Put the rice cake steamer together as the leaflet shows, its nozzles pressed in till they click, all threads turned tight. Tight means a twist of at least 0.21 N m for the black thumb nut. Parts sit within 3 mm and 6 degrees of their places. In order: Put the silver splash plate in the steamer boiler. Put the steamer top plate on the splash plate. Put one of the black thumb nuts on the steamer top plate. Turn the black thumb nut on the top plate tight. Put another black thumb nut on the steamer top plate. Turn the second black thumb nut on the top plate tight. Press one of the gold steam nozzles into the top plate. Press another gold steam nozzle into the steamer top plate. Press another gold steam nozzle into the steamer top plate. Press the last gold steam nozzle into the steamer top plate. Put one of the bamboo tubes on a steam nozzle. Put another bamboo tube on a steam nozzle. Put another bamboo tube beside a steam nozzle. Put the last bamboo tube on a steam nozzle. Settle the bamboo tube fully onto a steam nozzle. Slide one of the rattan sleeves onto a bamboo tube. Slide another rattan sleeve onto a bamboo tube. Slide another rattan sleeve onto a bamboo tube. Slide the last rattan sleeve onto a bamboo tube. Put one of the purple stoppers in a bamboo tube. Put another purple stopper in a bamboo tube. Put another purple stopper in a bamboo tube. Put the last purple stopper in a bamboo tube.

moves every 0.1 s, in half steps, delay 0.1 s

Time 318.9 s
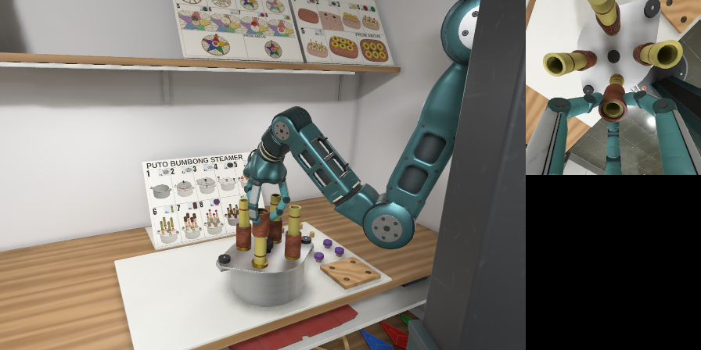C517 R498584445494600506559508420033t500474651i522513651m479512652e558566404

R500574500t500515494i482488491m519488490
R500556500i482488491m519488490
R500538500i482488491m519488490
R500524500i482488491m519488490
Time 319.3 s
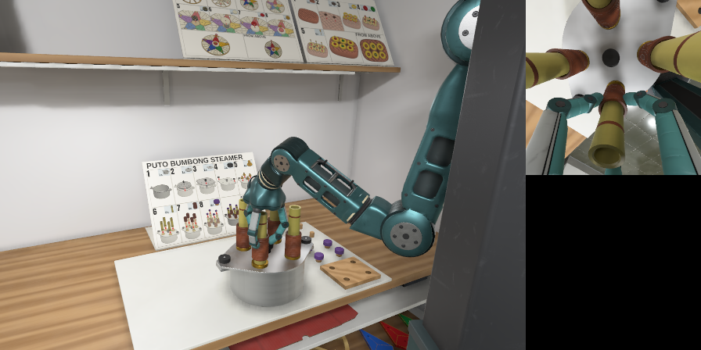C517 R497599445494600506559508420033t500474651i522513651m479512652e566568400

R502514500i482488491m519488490
R500506500i482488491m519488490
Ri483488491m519488490
Ri483488491m519488490
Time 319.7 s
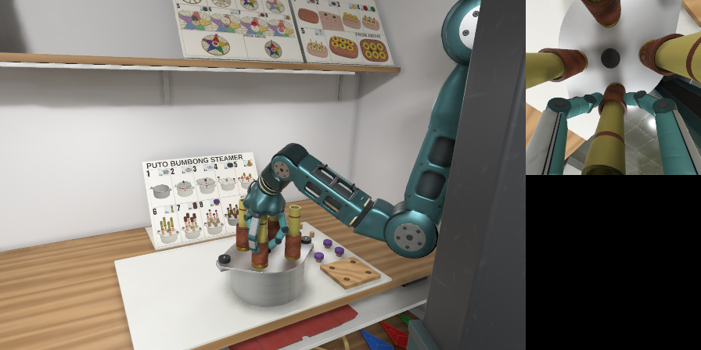C517 R497601445493600506559509420033t500474651i522513651m479512652e567568399

Ri483488491m519488490
R500500500500500500500i482488492m519488490
Ri482488492m519488490
Ri482488492m519488490
Ri482488491m519488490
R500500500i482488491m519488490
Ri482488491m519488490
Ri482488491m519488490
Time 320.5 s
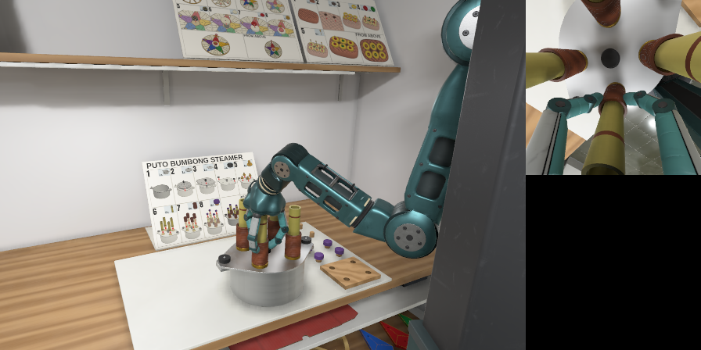C517 R497601445493600506559509420033t500474651i522513652m479512652e567568399

Ri482488491m519488490
Rt500514494i483488491m518488490
R500502500t500507497i492494496m509494496
R500504500t500499500i500500501m500500501
Ri501500500m499500500
Rt500499500i501501500m499501500
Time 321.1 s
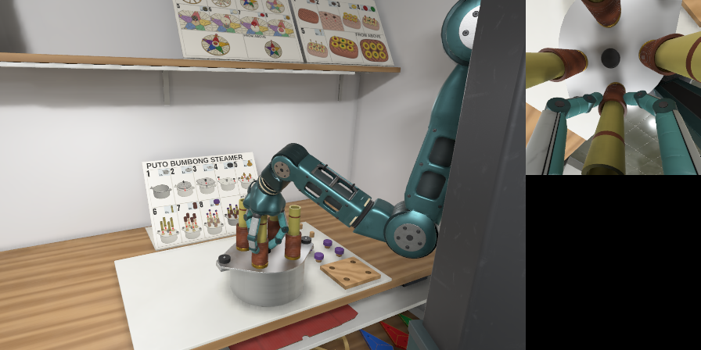C517 R497601445493600506559509420036t500473651i523513652m478513652e567568399

Rt500498500i502501500m498501500
Rt500497500i503502500m497502500
Rt500493500i506504500m493504500
Rt500495501
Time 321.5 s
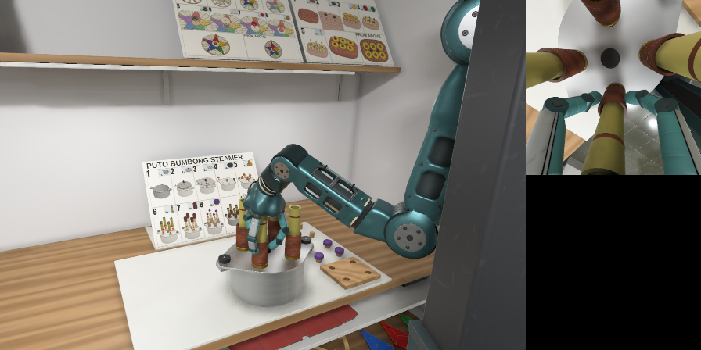C517 R497601445493600506559509420042t500470652i525515652m475514652e567568399

hold
hold
hold
hold
R500490500
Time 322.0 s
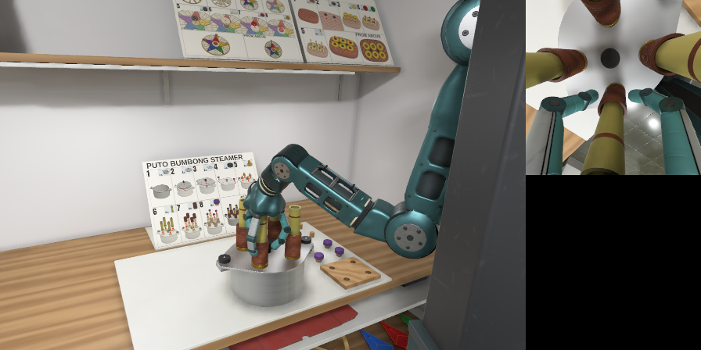C517 R497601445493600506559509420052t500466653i530517652m470517652e567568399

R500474500
R500448500
R500422500
R500406500
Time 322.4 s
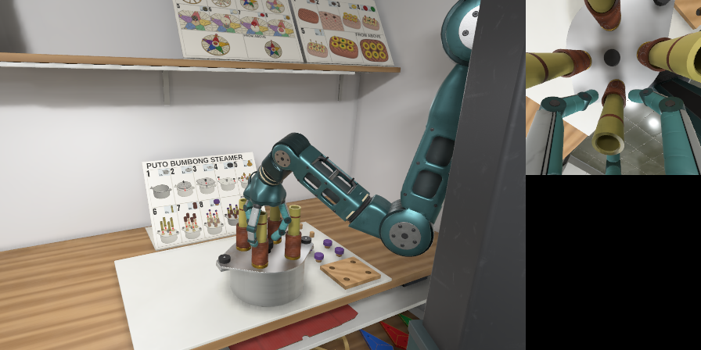C517 R498593445493600506559509420052t500466653i530517652m470517652e565568400

R500398500
R502400502
R507404507498502498500t500501500
R522424520498506498500t500502500i498499500m502499500
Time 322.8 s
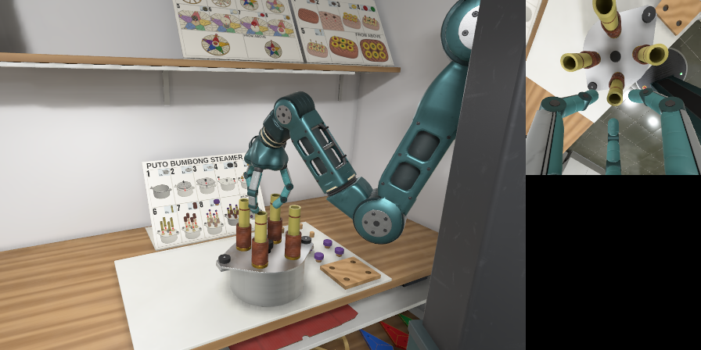C517 R498571445492600506559510420052t500466653i530517652m470517652e554565406

R540454537498512498500t500506498i493496498m507496498
R557484552498516498500t500501500i499500500m501499500
R571504566496520498500t500508498i492495498m509495498
R577518571496522498500t500501501i500500501m500500501
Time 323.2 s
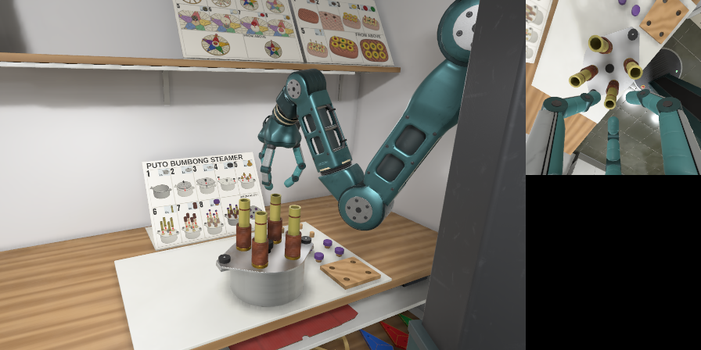C517 R507563454494600506551508415045t500469652i526515651m473515652e549562413

R573528568498520498500t500504499i495497499m505497499
R567540564498520498500t500510497i487493495m513493495
R566552560498520498500t500498501i501501501m498501501
R564560557500518498500
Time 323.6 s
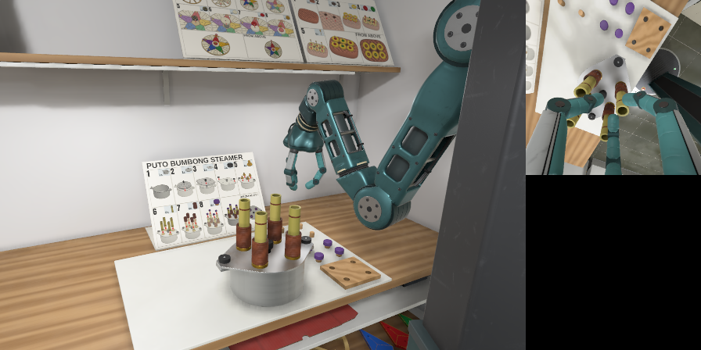C517 R523570468496600503537505407026t500477650i518510649m482510649e558563417

R562562557500518498500
R562564557498518498500m496502501
R560568555498518498500
R555572552500518498500
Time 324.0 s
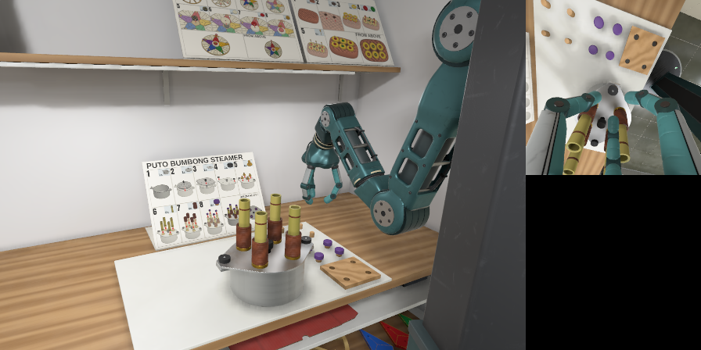C517 R537584481498600502524502403042t500470653i525514652m475515652e567565415

R549578548500516498500
R548582543500514498500
R546584543502512500500
R546584543502512500500
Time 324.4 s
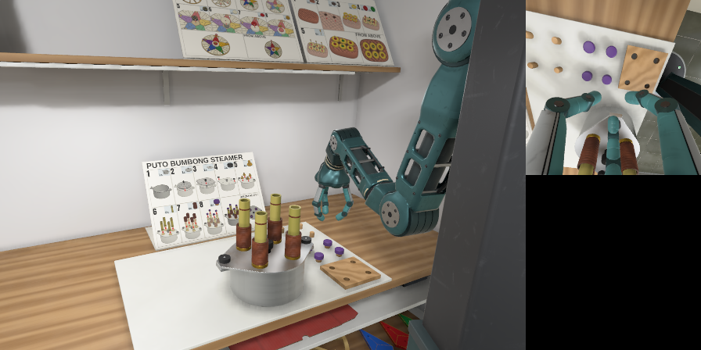C517 R549602491499600500513501401042t500470653i525514652m474515652e571566415

R546586543500514498500
R542582541500512498500
R536576536502510498500
R525560525502508498500
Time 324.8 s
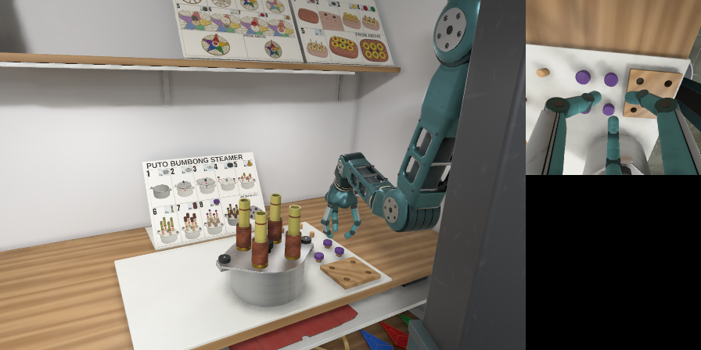C517 R559620500499600500504500400042t500470653i525514652m474515652e573566417

R513542513
R503522506
hold
hold
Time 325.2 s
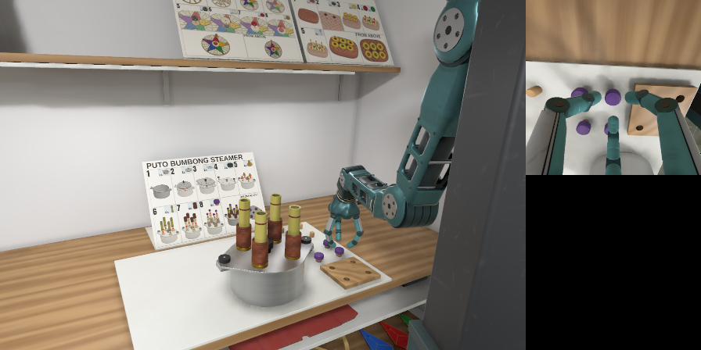C517 R561628503500600500501500400042t500470653i525514652m474515652e574565420

R500500500500500500500
R500500500
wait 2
R500506500
R498514500
R498522500
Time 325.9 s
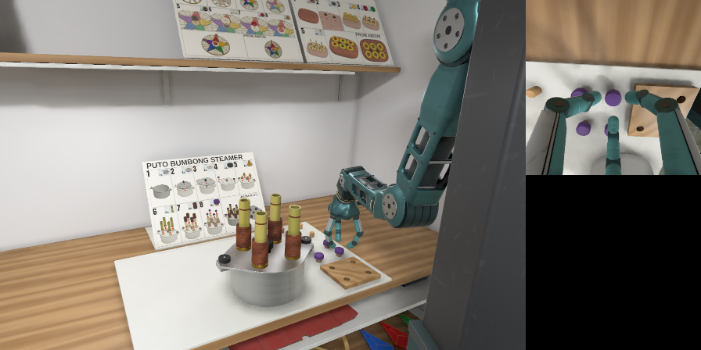C517 R561629503500600500501500400042t500470653i525514652m474515652e574565420

R500528500
R500526500
R500518500
R500508500
